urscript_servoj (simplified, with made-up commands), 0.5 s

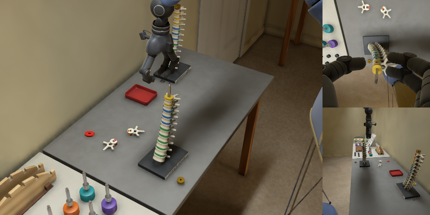R joints 133 27 -126 109 -59 29 -65, 737 -105 356, 5 8 -100, -57 -81 -10, 37, tips 0 -31 159, 15 29 160, -15 29 160. Torso joints 618. Base. Camera 597 1093 1183, 8 -78 -62, -99 -11 0
servoj([2.3244, 0.4794, -2.2042, 1.9057, -1.0222, 0.5060, -1.1396])
rq_move(192)
set_thumb([0.000, -0.031, 0.159])
set_index([0.015, 0.029, 0.160])
set_middle([-0.015, 0.029, 0.160])
set_torso([0.618])
set_base([0.000, 0.000, 0.0000])

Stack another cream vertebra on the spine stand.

servoj([2.1757, 0.4917, -2.1769, 1.7519, -1.1335, 0.4035, -0.6660])
rq_move(191)
set_middle([-0.015, 0.030, 0.160])
